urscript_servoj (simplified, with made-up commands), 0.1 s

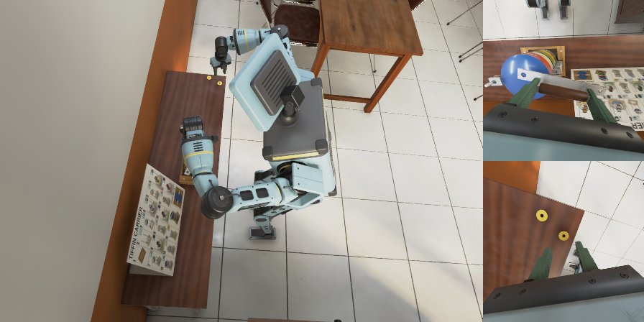R joints 126 88 -118 95 89 -74 -113, 392 -577 103, -1 0 -100, -87 -50 0, 46. L joints 132 27 -90 100 107 -95 59, 462 92 327, 0 0 -100, 26 96 0, 88. Torso joints 431. Base. Camera 354 791 1586, -7 -47 -88, -99 -4 10
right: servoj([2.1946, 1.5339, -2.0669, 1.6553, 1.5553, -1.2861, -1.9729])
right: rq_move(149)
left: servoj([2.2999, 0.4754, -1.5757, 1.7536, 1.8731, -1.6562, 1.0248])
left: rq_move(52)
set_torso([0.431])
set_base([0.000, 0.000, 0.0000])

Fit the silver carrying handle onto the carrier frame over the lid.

right: servoj([2.1961, 1.5355, -2.0656, 1.6567, 1.5552, -1.2876, -1.9730])
left: servoj([2.3146, 0.3274, -1.5636, 1.6301, 1.8871, -1.6610, 1.1666])
left: rq_move(70)
